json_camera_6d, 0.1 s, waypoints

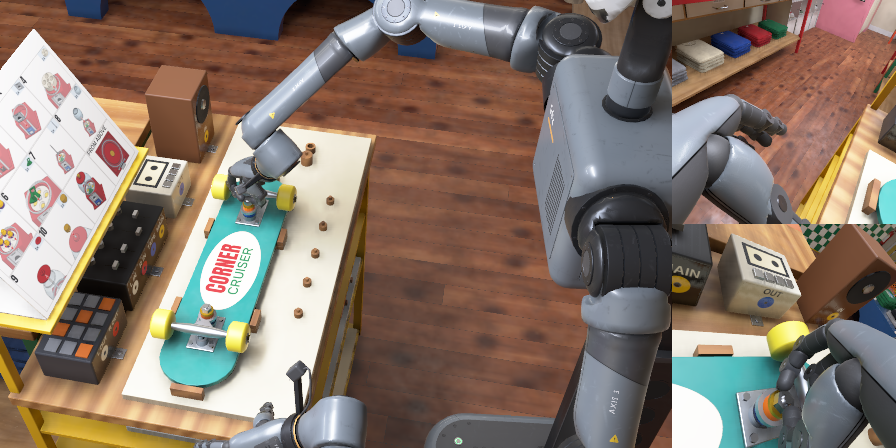R -185 -47 1737, -1 70 72, -62 -57 55, 2, tips 9 33 107, 25 59 110, 6 45 63, -14 43 57. L -154 321 1281, -36 2 93, 80 -52 31, 96, tips 17 13 122, 29 -106 123, 6 -107 125, -18 -107 121. Camera 1313, 1 -69 -72
{"right": {"position": [-0.185, -0.047, 1.737], "rotation": [-0.788, 0.439, -0.432, -0.616, -0.568, 0.546], "gripper": 0.002, "thumb": [0.009, 0.033, 0.107], "index": [0.025, 0.059, 0.110], "middle": [0.006, 0.045, 0.063], "ring": [-0.014, 0.043, 0.057]}, "left": {"position": [-0.154, 0.321, 1.281], "rotation": [-0.488, -0.857, -0.166, 0.797, -0.515, 0.314], "gripper": 0.096, "thumb": [0.017, 0.013, 0.122], "index": [0.029, -0.106, 0.123], "middle": [0.006, -0.107, 0.125], "ring": [-0.018, -0.107, 0.121]}}

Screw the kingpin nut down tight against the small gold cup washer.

{"right": {"position": [-0.186, -0.048, 1.736], "rotation": [-0.792, 0.436, -0.427, -0.611, -0.571, 0.549], "gripper": 0.000, "thumb": [0.009, 0.032, 0.107], "index": [0.025, 0.060, 0.110], "middle": [0.006, 0.045, 0.063], "ring": [-0.013, 0.043, 0.057]}, "left": {"position": [-0.153, 0.321, 1.281], "rotation": [-0.488, -0.857, -0.166, 0.797, -0.515, 0.316], "gripper": 0.096, "thumb": [0.017, 0.013, 0.122], "index": [0.029, -0.106, 0.124], "middle": [0.006, -0.107, 0.125], "ring": [-0.018, -0.107, 0.121]}}
